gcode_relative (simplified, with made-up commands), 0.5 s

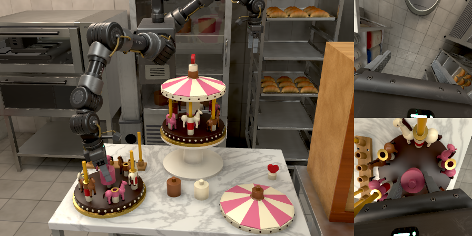R -113 -744 88, 25 6 -97, 25 -97 0, 51. L 527 -25 362, 0 0 -100, 0 100 0, 110. Base. Camera 137 -1786 755, 0 92 -40, 100 -1 -2

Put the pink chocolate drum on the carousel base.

T1 G91 G1 X0.4 Y-0.2 Z-19.9 A0.5 B-0.1 C0.0 S48.0
